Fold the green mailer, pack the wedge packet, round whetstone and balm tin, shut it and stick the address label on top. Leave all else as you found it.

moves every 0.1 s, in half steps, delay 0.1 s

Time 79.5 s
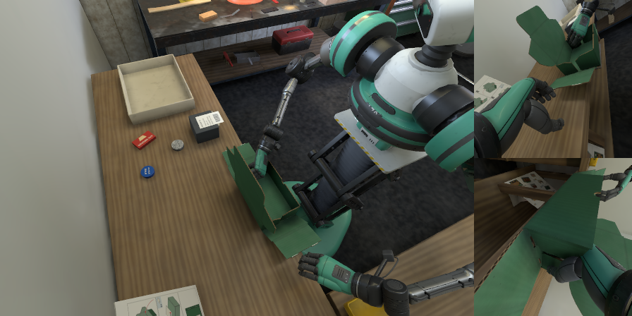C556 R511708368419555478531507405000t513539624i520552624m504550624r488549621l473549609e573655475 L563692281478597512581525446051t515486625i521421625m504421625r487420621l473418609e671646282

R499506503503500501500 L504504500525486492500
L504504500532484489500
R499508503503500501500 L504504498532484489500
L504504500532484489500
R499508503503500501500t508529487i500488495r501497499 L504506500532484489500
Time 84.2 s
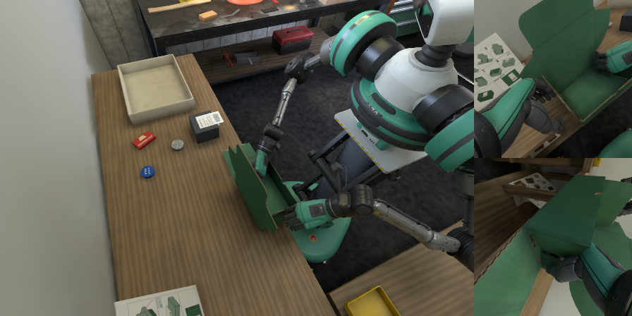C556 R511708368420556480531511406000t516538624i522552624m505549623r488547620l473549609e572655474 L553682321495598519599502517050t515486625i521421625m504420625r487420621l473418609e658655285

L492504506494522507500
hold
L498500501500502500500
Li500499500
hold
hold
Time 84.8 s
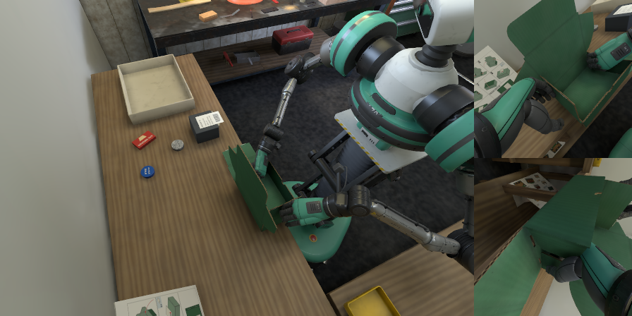C556 R511708368420556480531511406000t516538624i522552624m505549623r488547620l473549609e572655474 L552682322493598517600506505050t515486625i521421625m504420625r487420621l473418609e657654283

R496510502 L494504501497514504500
L487508502494528507500
R497512504 L485512505494538512500
R497514504 L485514510495538513500
L485514511495536513500
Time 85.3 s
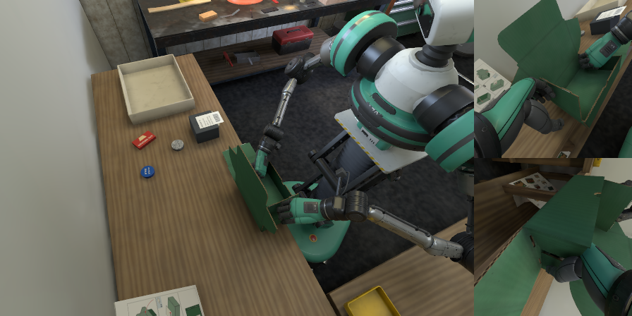C556 R511709368420556480531511406000t516538624i522552624m505549623r488547620l473549609e572655474 L550684323491598515598511485050t515486625i521422625m504420625r487420621l473418609e656652281

R495516504 L486514513496536511500i501497500
L488514512496538511500
L487516510495538509500
L487518510494538507500
Rm501488492 L489518510494538505500
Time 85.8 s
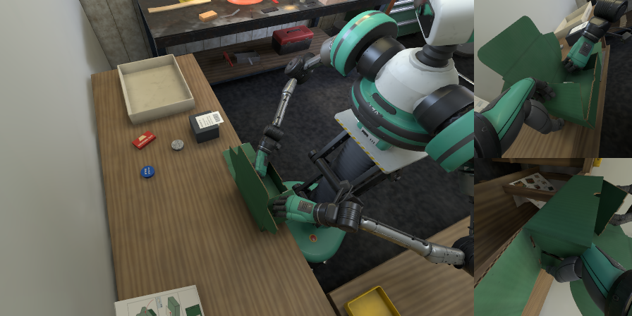C556 R511709368420556480531511406000t516538624i522551624m504549623r488547620l473549609e572655474 L547687326486598515587519455050t515486625i521421625m504420625r487420621l473418609e653648277

L491520509494538505500i501497501
L490522507494538505500
L491524504494538507500
L492524502494538507500i500499500
L493524499493538508500
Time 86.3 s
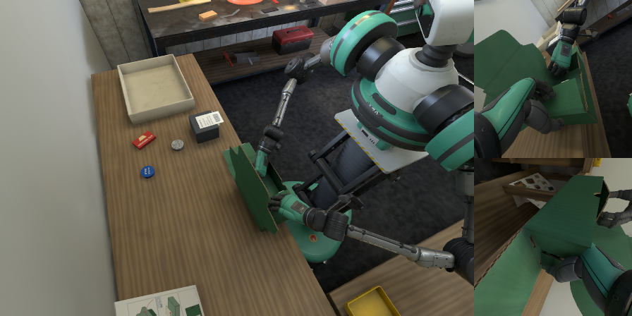C556 R511709368420556480532511406000t516538624i522551624m504549622r488547620l473549609e572655474 L545692327485598515567521428052t515486625i521419626m504420625r487420621l473418609e647648276

L495526498490536507500i500501500
L496530497480528505500i500502500
L499534494470520503500i500503500
L504538489464510504500
L507536486465504506500
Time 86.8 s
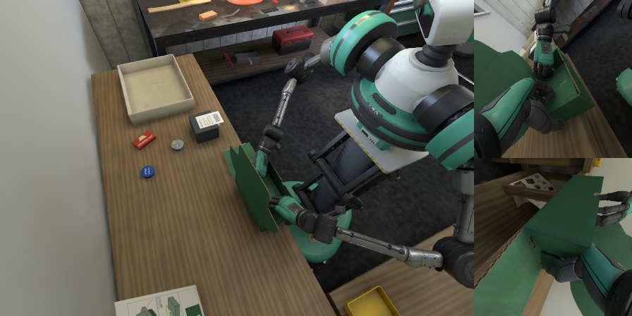C556 R511709368420556480532511406000t516538624i522551624m504549622r488547619l473549609e572655474 L545699326482598503546511412052t515486625i521419626m504420625r487420621l473418609e641649277

R495514504 L505526487476500505500i500502500
hold
Li500503500
Li500503499m499501500
hold
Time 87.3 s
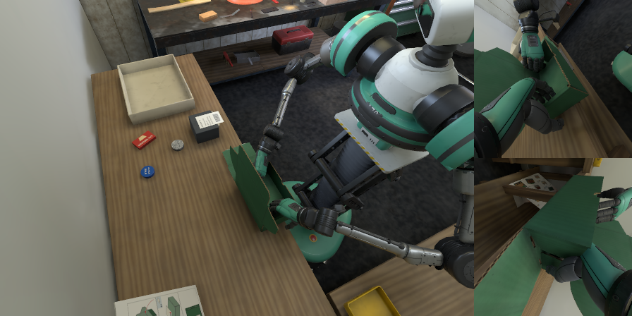C556 R511709368420556480532511406000t516538624i522551624m504549622r488547619l473549609e571655474 L546703324479597490545501411051t515486625i521419626m504420625r487420621l473418609e642649277

L496506495t500495500i500500499m499500500r500505501l500504500
L489512492504500498500i500500501m500499500
L486516489505500497500t500495500i500500501r500505500l500504500
Rt509530485i497487493m502487492 L483520488505500497500t500496500m501500500r500501500l500504500
L482520486506500499500t500496500i500501500l500504500
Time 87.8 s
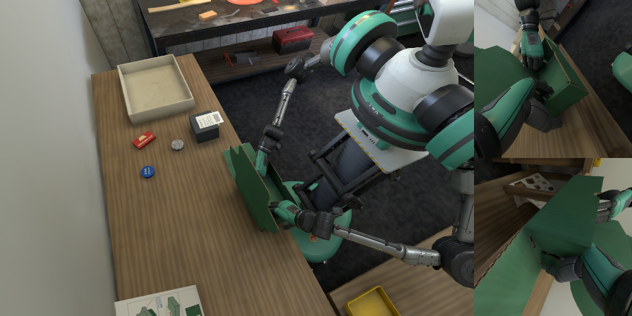C556 R511709368420556480532511406000t516538624i522551624m504549622r488547619l473549609e571655474 L544705323480598493544502410048t515481625i521418626m504419625r488424622l473422609e641649278

Rt508530486i499488495 L482520486506500499500t500496500l500504500
Ri503495499 L482518486506498499500t500496500r500501500l500504500
L483518488505498497500t500496500r500501500l500504500
Ri500490496 L486514489t500496500l500500499
Ri500489494 L491510491502500499500t500496500r500501500l500499500
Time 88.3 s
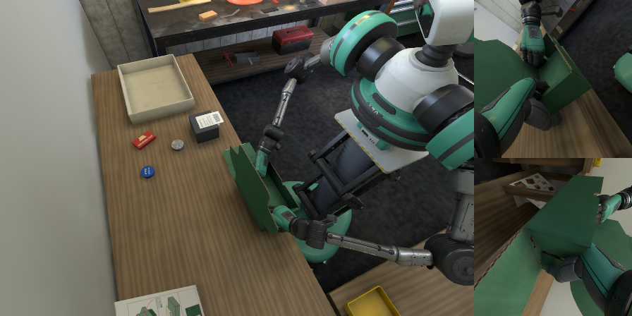C556 R511709368420556480532511406000t516538624i520552625m504549622r488547619l473549609e571655474 L541709321481598498544507411042t515476625i521419626m504419625r487422622l473426609e638651279

L495506494t500496500
L497504495t500496500r500501500
Lt500496500r500501500
Lt500496500
Lt500497500l499500500
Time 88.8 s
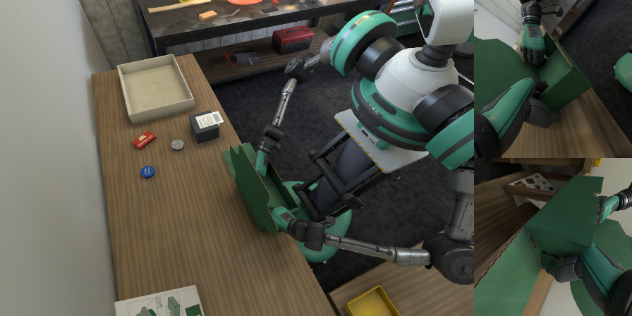C556 R511709368420556480532511406000t516538624i521551624m504549622r488547619l473549609e571655474 L540710321481598499544507410036t515470625i521419626m504419625r488421622l473425609e637651280

Lt500497500
Lt500496500r500501500
hold
Lt500496500
Lt500496500m499500500r500501500
Rt506530486i499488495
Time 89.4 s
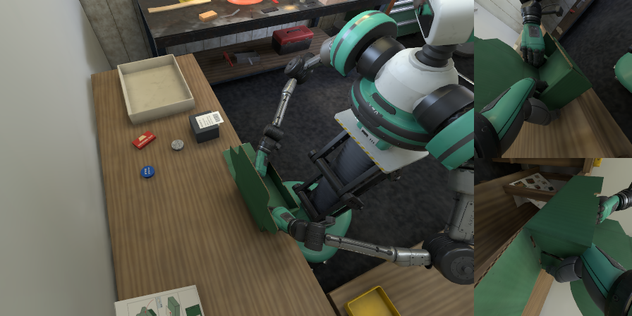C556 R511709368420556480532511406000t516538624i521551624m504549622r488547619l473549609e572655474 L540710321481598499544507410031t516464625i521418626m504419625r487421622l472424609e637651280

Lt499496500
Lt499496500r500501500
Lt500496500
Ri497487494 Lt500498500m501500500l500498500
L496502500502498495500t500504500i500502500m501502500
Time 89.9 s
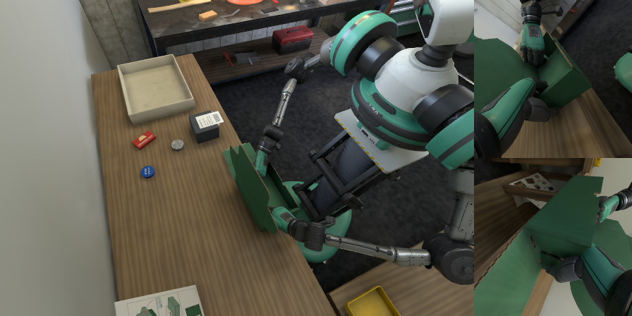C556 R511709368420556480531511406000t516538624i522551624m504548622r488547619l473549609e572655474 L540710321481598499544507410026t515460625i521418626m503418625r487420622l472424609e637651280

Ri498488495 L495504503503498492500t500514500i500505500m500505500r500503500l500499500
Ri502493497 L495504503t500520499i500507500m500507500r500505500
Ri503494498 L496502502501500497500t500518499i500507500m500507500
Ri502493497 Li500506499m500506500r500504499
Ri500490495 Li500506499m500505500r500503499
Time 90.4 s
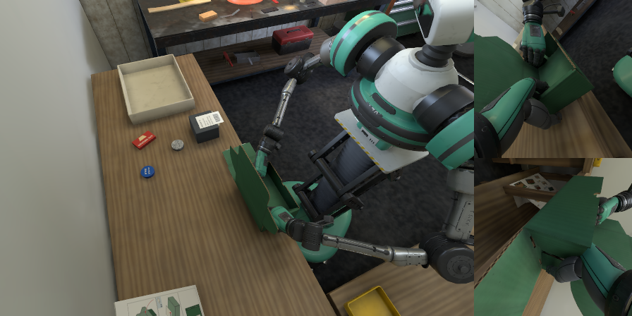C556 R511709368420557480532511406000t515538624i520552624m504549622r488547619l473549609e571655474 L540710322484599500544507411039t515476625i521422626m504422625r487423622l472423609e635652280

Lm500505499r500503499
Li499505499
Lm500505499
Li499505500r500502500
Li500505500
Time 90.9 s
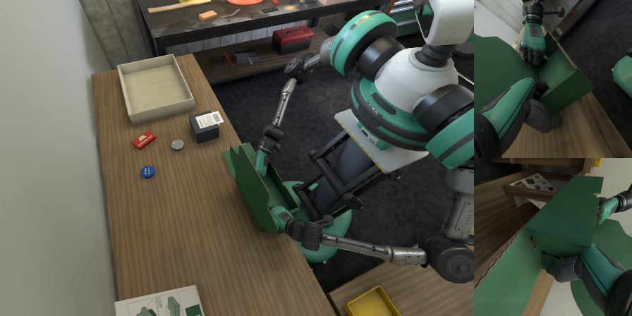C556 R511709368420557480532511406000t515538624i519551624m504549622r488547619l473549609e571655474 L540710322484599500544507411041t515481624i521425625m504425625r487425621l472423609e635652281

Lt500496500i501500500m500501500r500500501l500505500
Li500499500m501500500r500499500
Lt500496500i500499500m500499500l500505500
Lt500496500l500505500
Ll500505500
Lt500497500l501500500
